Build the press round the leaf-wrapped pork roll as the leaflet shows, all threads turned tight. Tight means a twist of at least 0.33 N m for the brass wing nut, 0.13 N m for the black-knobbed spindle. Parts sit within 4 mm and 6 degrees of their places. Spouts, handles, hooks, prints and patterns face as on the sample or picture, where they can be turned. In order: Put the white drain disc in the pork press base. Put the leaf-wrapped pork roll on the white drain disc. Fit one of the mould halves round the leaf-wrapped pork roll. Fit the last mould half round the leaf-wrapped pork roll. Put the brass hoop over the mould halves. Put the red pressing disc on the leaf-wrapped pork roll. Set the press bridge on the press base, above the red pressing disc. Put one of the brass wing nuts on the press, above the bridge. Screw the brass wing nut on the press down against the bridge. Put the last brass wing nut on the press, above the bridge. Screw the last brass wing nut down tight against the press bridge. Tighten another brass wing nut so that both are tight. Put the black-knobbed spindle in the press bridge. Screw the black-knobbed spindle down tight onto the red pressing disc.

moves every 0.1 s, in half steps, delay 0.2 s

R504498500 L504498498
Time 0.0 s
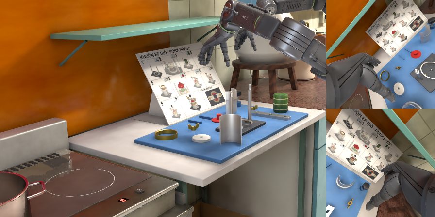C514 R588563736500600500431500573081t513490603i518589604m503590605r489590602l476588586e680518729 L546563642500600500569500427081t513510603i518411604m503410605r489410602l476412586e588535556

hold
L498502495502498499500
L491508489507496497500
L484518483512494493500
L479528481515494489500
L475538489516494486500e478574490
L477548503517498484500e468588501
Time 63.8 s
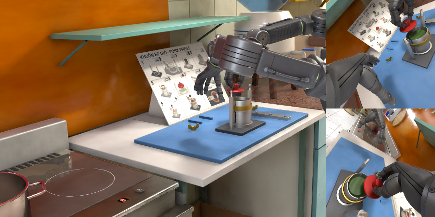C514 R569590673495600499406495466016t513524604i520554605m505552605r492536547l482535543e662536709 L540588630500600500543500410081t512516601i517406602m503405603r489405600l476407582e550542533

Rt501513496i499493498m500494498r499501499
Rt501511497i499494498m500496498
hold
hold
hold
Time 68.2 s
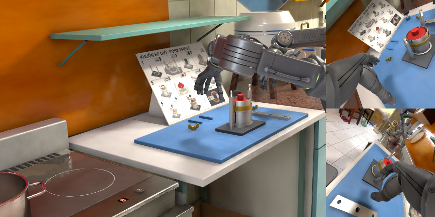C514 R604597693497600496428495431045t512510604i520568605m505568605r491534555l482532550e694554718 L540588630500600500543500410081t512516601i517406602m503405603r489405600l476407582e550542533

R519592538502490499500
R511596522500494500500e495534504
R505580509e492524502
R503558501
R501532497
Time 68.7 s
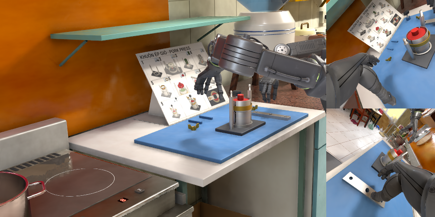C514 R608616702497600496434495425045t512510604i520568605m505568605r491534556l482532550e695562719 L540588630500600500543500410081t512516601i517406602m503405603r489405600l476407582e549542533

R501512497502500499500
hold
hold
hold
hold
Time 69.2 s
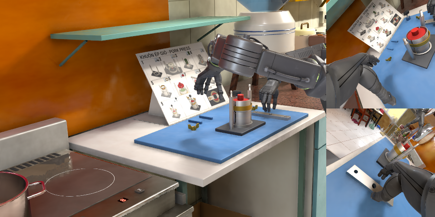C514 R608621702497600497435496425045t512510604i520568605m505568605r491534556l482532550e694563719 L540588630500600500543500410081t512516601i517406602m503405603r489405600l476407582e550542533

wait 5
R499516496t500503500i500499500m500499500
R497530497t501511499i499495500m500495499r500500498l501501499
R499538496t500505500i500495500m500495500r501500500l501500500
R499534498t500508500i500491500m500491500r500500501
R502522499t500503500i500496500m500496500r500500501l500500501
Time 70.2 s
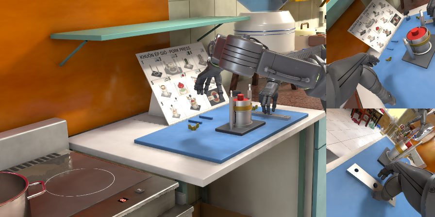C514 R607627702498600497435496424034t513517604i520563605m505564605r492534555l482533549e693565719 L540588630500600500543500410081t512516601i517406602m503405603r489405600l476407582e550542533

Rt500503500i500496500m500496500
Rt500498500i500496500m500496500
Ri500501500
Rt501505499i500498499m500498499
Rt501518496i499494498m500495498r500500498l500500498
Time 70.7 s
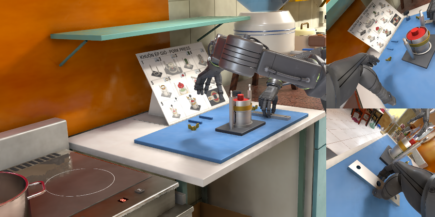C514 R607628702497600497435496425028t513518604i520559605m505558605r492534556l482533550e692566719 L540588630500600500543500410081t512516601i517406602m503405603r489405600l476407582e550542533

Rt502528491i499487497m500490496l501500498
Rt503529490i499487497m500489496r500500497
R501500496i498486496m500487495l501500498
R500482487498506501500r500500498
R501458477498512501500i498486496r500500498l500500498
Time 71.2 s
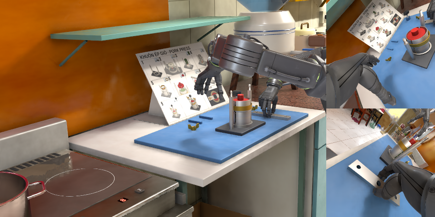C514 R607628702498600497434496425024t513521604i520558605m506558605r492534553l483533547e692566719 L540588630500600500543500410081t512516601i517406602m503405603r489405600l476407582e549542533

R500438462501524502500m499487495r500500498l500500498e524468496
R501430445500534500500e528460495
R501434432500540500500t503528490r500500498l500500498e519458494
R500442429500542500500
R499446431498544501500
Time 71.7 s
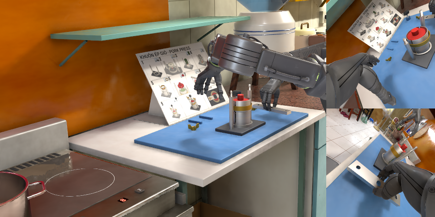C514 R607617693497600498421496439024t513521604i520558605m506558605r492533550l482533545e697560718 L540588630500600500543500410081t512516601i517406602m503405603r489405600l476407582e549542533

R498450434498544501500r500501498l500501499
R494450437498544501500
R491450440498544501500
R485450446498544501500
R478452452498546501500
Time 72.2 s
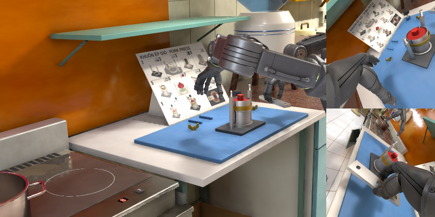C514 R605605679496600499405496469024t513521604i520558605m506558605r492534548l482534544e696551717 L540588630500600500543500410081t512516601i517406602m503405603r489405600l476407582e549542533

R472452459498546501500r500501499l500501499e440448490
R466450465500544500500
R461450470500544500500
R457450478500544500500
R451450484498544501500
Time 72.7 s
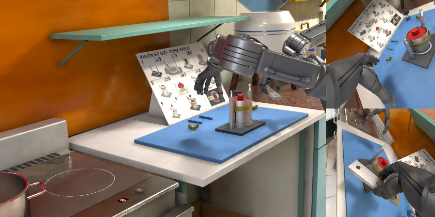C514 R598593669496600501400496507024t513521604i520558605m506558605r492535547l482535543e683540715 L540588630500600500543500410081t512516601i517406602m503405603r489405600l476407582e549542533

R444450491499544503500
R440450496501544502500
R437452499500544500500
R437456501500544500500e432450451
R437464501500544500500e434442439
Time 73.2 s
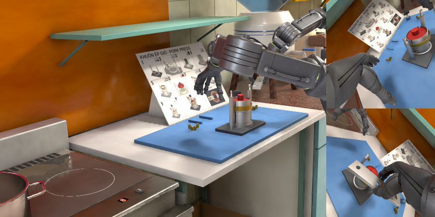C514 R585583668496600501407496537024t513521604i520558605m506558605r492535547l482535543e667529708 L540588630500600500543500410081t512516601i517406602m503405603r489405600l476407582e550542533

R438482503501542502500e436444432
R444502501501538502500e437458436
R461526502503526501500e448482456
R480538502503514501500e464502480
R495532504e482508495
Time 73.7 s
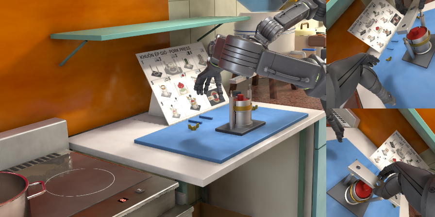C514 R571582668497600502423496564024t513521604i520558605m506558605r492535547l482535543e653519694 L540589629500600500543500410081t512516601i517406602m503405603r489405600l476407582e550542533

hold
hold
hold
R504498499
hold
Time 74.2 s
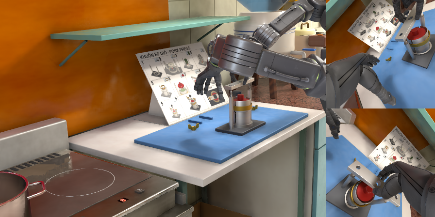C514 R571586669497600503424496565024t513521604i520558605m506558605r492535547l482535543e651520694 L540588630500600500543500410081t512516601i517406602m503405603r489405600l476407582e550542533

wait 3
R504498501
hold
R504498501
hold
hold
R507504502496502501500
R508510504492502502500
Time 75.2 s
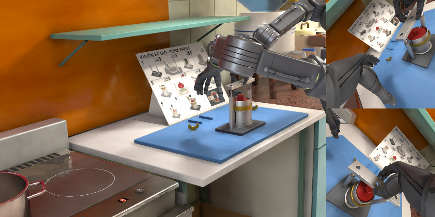C514 R571586669497600503424496565024t513521604i520558605m506558605r492535547l482535543e651520694 L540589630500600500543500410081t512516601i517406602m503405603r489405600l476407582e550542533

R508514504
R505514503
R504516499
R504520499
R504526499
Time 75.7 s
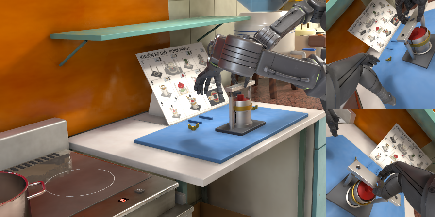C514 R571589669496600500425497566024t513521604i520558605m506558605r492535547l482535543e651522696 L540588630500600500543500410081t512516601i517406602m503405603r489405600l476407582e550542533

R503526501
R503518501
hold
R504500499
hold
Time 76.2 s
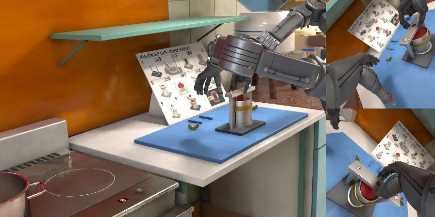C514 R571594669496600500425497566024t513521604i520558605m506558605r492535547l482535543e649524696 L540589630500600500543500410081t512516601i517406602m503405603r489405600l476407582e550542533

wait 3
Rt501514496i499493498m499493498
Rt499500500i500499500m500499500
Rt500499500i500501500m500501500
R504494501t500499500i500502500m500502500
R504474501t500499500i500503500m500502500
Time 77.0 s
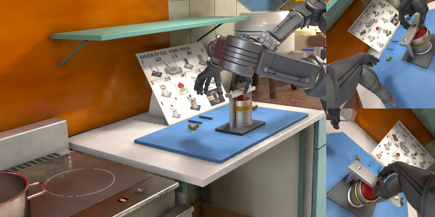C514 R571594669496600500425497566027t513519604i520558605m505559605r492535547l482535543e649524696 L540588630500600500543500410081t512516601i517406602m503405603r489405600l476407582e550542533

R504450505500496500500t500500499i500501500e520480498
R508430518501488502500t500498500i500502500m500502500
R515424533501478502500t500497500i500501500m500501500r500499503l500499503
R522448550500468500500t500498500
R526478561500462500500t500499500r500499506l500498505
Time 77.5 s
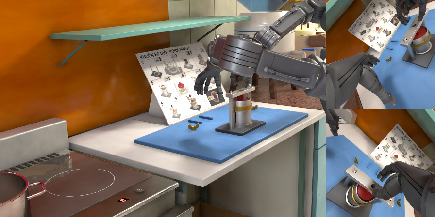C514 R572585671496600500422497562031t513518604i520561605m505561605r492535547l482535543e656521698 L540589629500600500543500410081t512516601i517406602m503405603r489405600l476407582e550542533

R527508565500460500500l500499503
R527526565500458500500e561546548
R527534565503458501500r500500503l501500503
R527538565503458501500t500501500
R527538565501458502500
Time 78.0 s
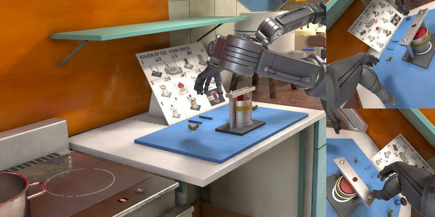C514 R578584686496600499406497533033t513516604i520562605m505562605r492534554l482533548e671529709 L540589630500600500543500410081t512516601i517406602m503405603r489405600l476407582e550542533

R527540565501458502500
R527540565503458501500
R527540565503458501500
R527538565502458499500
R527538565502458499500
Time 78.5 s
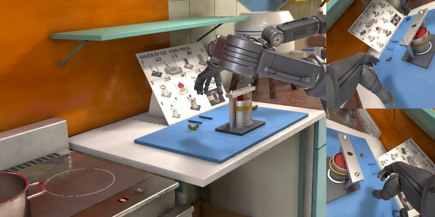C514 R583592700496600498400496504033t513517604i520562605m505562605r492534555l482533550e682543716 L540588630500600500543500410081t512516601i517406602m503405603r489405600l476407582e550542533

R525538565503458501500
R525540565501456502500
R525540565501456502500
R526540563501456502500e489538506
R526540563503458501500
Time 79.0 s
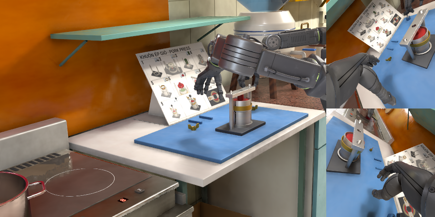C514 R588601715496600497404496471033t513517604i520562605m505562605r492534555l482533550e685555718 L540588630500600500543500410081t512516601i517406602m503405603r489405600l476407582e550542533

R526542563503458501500
R524546562503458501500
R523550560503460501500
R519550546503468501500
R514544529503478501500
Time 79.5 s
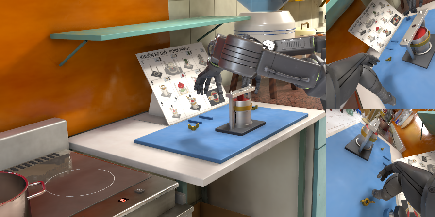C514 R594611729496600496419495441033t513517604i520562605m505562605r492534555l482533550e680563719 L540588630500600500543500410081t512516601i517406602m503405603r489405600l476407582e550542533

R506528513
R504512505
hold
R501500497500500500500
hold
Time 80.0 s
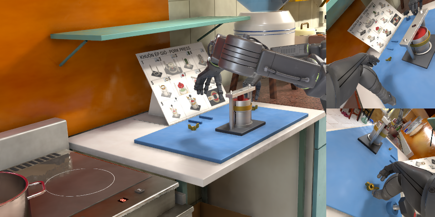C514 R596619735496600496427495431033t513517604i520562605m505562605r492534555l482533550e677567719 L540588630500600500543500410081t512516601i517406602m503405603r489405600l476407582e550542533

R501498497
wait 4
R501498497
hold
R499498498
hold
R501500497
hold
R501502497
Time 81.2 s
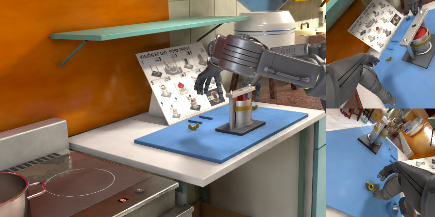C514 R595619735496600496427495431033t513517604i520562605m505562605r492534555l482533550e676567719 L540588630500600500543500410081t512516601i517406602m503405603r489405600l476407582e550542533

R499512496
R498524494
R499536496t500505500i500498500m500498500r500500499l500500499
R501540497t500502500r499500500l499500500
R501538497t500506500i500493500m500493500l500500501e491510497
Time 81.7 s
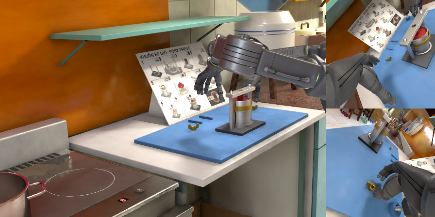C514 R595624734496600496427495431030t513519604i520561605m505561605r492534555l482533550e676569719 L540588630500600500543500410081t512516601i517406602m503405603r489405600l476407582e550542533

R501530497t500502500m500495500l500500501e489510499
R502518499t500505499i500498499m500498499l501500499e491506499
Rt500500501i500499500m500498500l500500499
Rt500503500i500496500m500496500
Ri500497501m500496501
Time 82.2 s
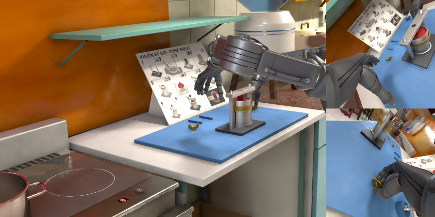C514 R595628734496600497427495432021t513523604i520556605m505556605r491534555l482533550e675571718 L540588630500600500543500410081t512516601i517406602m503405603r489405600l476407582e550542533

Rt500504500i500496500m500495500
Ri500495500m500495500
Rt499499500i500494500m500495500
Rt500501500i500499500m500499500
Rt500506499i499499499m500498499r500500499
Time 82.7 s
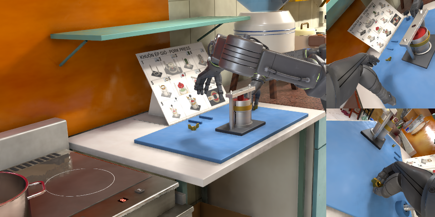C514 R595628734496600497427495432015t513523605i520551606m505550606r491534555l482533550e675571718 L540588630500600500543500410081t512516601i517406602m503405603r489405600l476407582e549542533

Rt500512497i499498498m500497497r500500497l501500498
R501502497t501514496i499496498m499495497
R501480496
R499450490i499494499r500500498l501500498
R497416478500496500500i499494498m500494498r500500498
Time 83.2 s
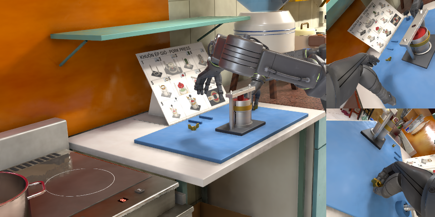C514 R595627734496600497427495431013t513525604i520551605m505550605r491534553l482533548e675570718 L540589630500600500543500410081t512516601i517406602m503405603r489405600l476407582e550542533

R494396460500494500500r500500498l500500498
R489396439500490500500e504450499
R483404419500486500500r500500498l500500498 Le499496504
R478416406500482500500
R476424399498482501500
